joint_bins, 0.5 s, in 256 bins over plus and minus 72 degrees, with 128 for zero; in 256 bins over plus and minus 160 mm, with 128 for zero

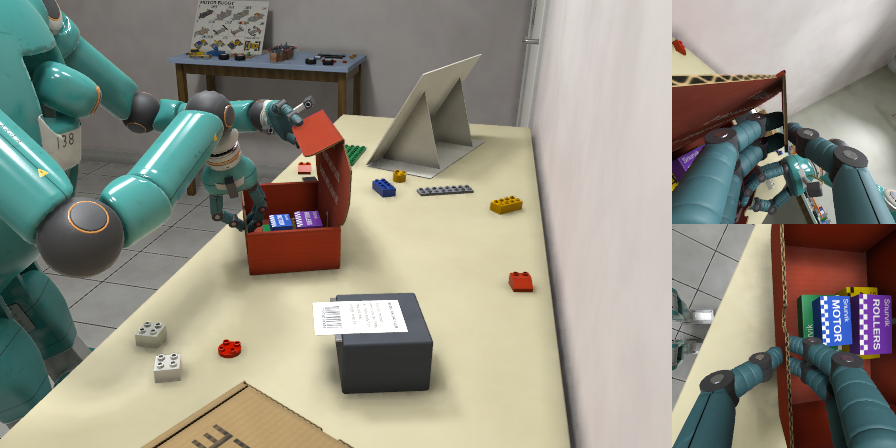R joints 50 36 -43 113 54 -85 61, 428 -37 61, 18 35 -92, 97 6 21, 0, tips 0 -8 144, 12 7 146, -12 5 146. L joints 36 36 -19 83 -43 52 -118, 537 90 202, 27 -95 14, -51 -2 86, 0, tips 0 8 145, 12 -7 146, -12 -5 145. Torso joints 472. Base. Camera 464 -1050 498, 11 91 -40, 99 -12 1

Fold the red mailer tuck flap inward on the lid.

128 128 128 128 128 128 128 0 128 128 128 128 128 128 128 128 128 128 129 128 129 128 127 131 0 128 128 128 128 128 128 128 128 128 128 128 128 128
